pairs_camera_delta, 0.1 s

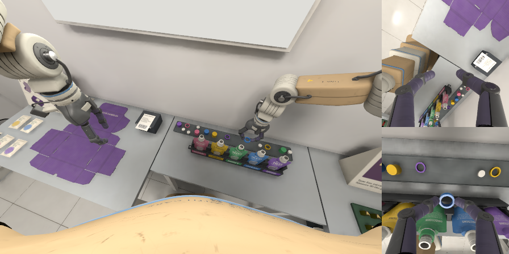R 285 58 642, -1 56 83, 96 23 -15, 27, tips 0 -19 146, 0 25 146. L -277 17 408, 0 57 82, -32 -78 54, 40, tips 0 29 146, 0 -28 146. Base. Head 0 55. Camera 684, 0 -57 -82

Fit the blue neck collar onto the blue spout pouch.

R: position x=+18 y=+4 z=-57 rotation rx=-0.6 ry=+0.0 rz=+0.0 grip=-15 thumb thumb_x=+0 thumb_y=+3 thumb_z=-1 index index_x=+0 index_y=-4 index_z=-1 | L: rotation rx=+0.1 ry=-0.1 rz=+0.1 grip=+1 thumb thumb_x=+0 thumb_y=+1 thumb_z=+0 index index_x=+0 index_y=-1 index_z=+0 | head pan=+0.1 tilt=+0.0
